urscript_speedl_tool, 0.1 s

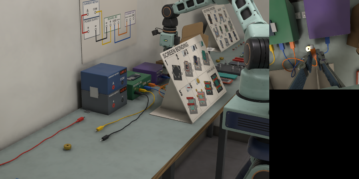R 155 564 1864, -5 100 2, 39 0 92, 15. Base. Camera 659, 0 34 94, 100 0 0

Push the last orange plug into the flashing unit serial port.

speedl(in_tool([-0.003, 0.040, 0.129, -0.04, 0.04, 0.30]), a=5)
rq_move(255)
set_base([0.000, 0.000, 0.00])
